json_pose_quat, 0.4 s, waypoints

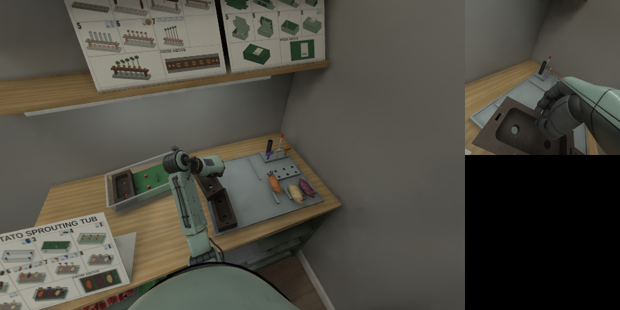R 633 -74 151, 22 -2 -97, 20 -98 7, 8, tips 19 41 148, 32 67 150, 9 69 149, -13 52 68. Base. Camera 108 -22 798, 68 -19 -71, -27 -96 0
{"arm": {"position": [0.633, -0.074, 0.151], "rotation": [0.024, 0.988, 0.104, 0.111], "gripper": 0.008, "thumb": [0.019, 0.041, 0.148], "index": [0.032, 0.067, 0.150], "middle": [0.009, 0.069, 0.149], "ring": [-0.013, 0.052, 0.068]}, "base": [0.000, 0.000, 0.000]}

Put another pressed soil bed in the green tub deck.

{"arm": {"position": [0.715, 0.065, 0.168], "rotation": [0.015, 0.984, 0.138, 0.110], "gripper": 0.000, "thumb": [0.025, 0.078, 0.131], "index": [0.027, 0.050, 0.142], "middle": [0.007, 0.053, 0.141]}}
